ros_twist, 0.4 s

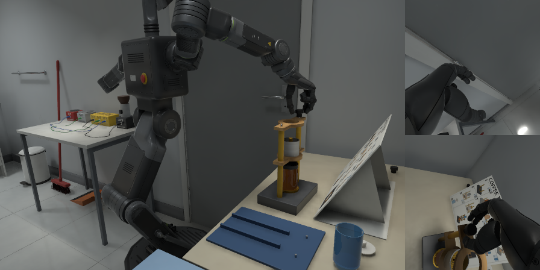R 200 -588 308, -1 0 -100, 89 -45 -1, 35, tips 15 22 124, 24 71 125, 7 72 125, -10 41 64, -22 39 58. L 324 426 345, 0 0 -100, -99 -10 0, 70, tips 15 -4 124, 24 -89 126, 6 -90 126, -10 -40 66, -22 -39 59. Base. Camera -683 -1126 503, 61 75 -27, 76 -64 -5

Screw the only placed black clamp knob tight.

right_twist: {linear: {x: 0.000, y: -0.002, z: 0.002}, angular: {x: -0.01, y: 0.00, z: 1.24}}
right_gripper: {position: 0.034}
right_thumb: {thumb_x: 0.000, thumb_y: 0.000, thumb_z: 0.000}
right_index: {index_x: 0.000, index_y: 0.000, index_z: 0.000}
right_middle: {middle_x: 0.000, middle_y: 0.000, middle_z: 0.000}
right_ring: {ring_x: 0.000, ring_y: -0.002, ring_z: 0.004}
right_little: {little_x: 0.000, little_y: 0.003, little_z: -0.001}
left_twist: {linear: {x: -0.001, y: 0.000, z: 0.000}, angular: {x: 0.00, y: 0.00, z: 0.00}}
left_gripper: {position: 0.071}
left_thumb: {thumb_x: 0.000, thumb_y: 0.000, thumb_z: 0.000}
left_index: {index_x: 0.000, index_y: 0.000, index_z: 0.000}
left_middle: {middle_x: 0.000, middle_y: 0.000, middle_z: 0.000}
left_ring: {ring_x: 0.000, ring_y: 0.000, ring_z: 0.000}
left_little: {little_x: 0.000, little_y: 0.000, little_z: 0.000}
cmd_vel: {linear: {x: 0.000, y: 0.000}, angular: {z: 0.000}}
